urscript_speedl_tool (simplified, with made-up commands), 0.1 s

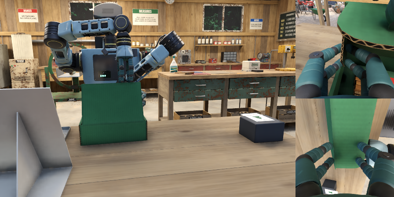R -92 101 922, 3 99 -16, -21 17 96, 48, tips 18 -32 131, 19 33 131, -19 32 131, -19 -32 131. L -40 199 918, 36 22 -91, -93 -4 -37, 0, tips 18 8 130, 19 -8 131, -19 -8 131, -19 7 131. Base. Camera 334, 0 20 98, 100 1 0

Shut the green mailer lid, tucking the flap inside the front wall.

right: speedl(in_tool([0.000, 0.000, 0.000, 0.00, 0.00, 0.00]), a=5)
right: rq_move(147)
right: set_thumb([0.000, 0.000, 0.000])
right: set_index([0.000, 0.000, 0.000])
right: set_middle([0.000, 0.000, 0.000])
right: set_ring([0.000, 0.000, 0.000])
left: speedl(in_tool([-0.044, -0.031, -0.118, 0.38, -0.55, 0.12]), a=5)
left: rq_move(235)
left: set_thumb([0.000, 0.049, 0.006])
left: set_index([0.000, -0.049, 0.004])
left: set_middle([0.000, -0.049, 0.003])
left: set_ring([0.000, 0.055, 0.002])
set_base([0.000, 0.000, 0.00])
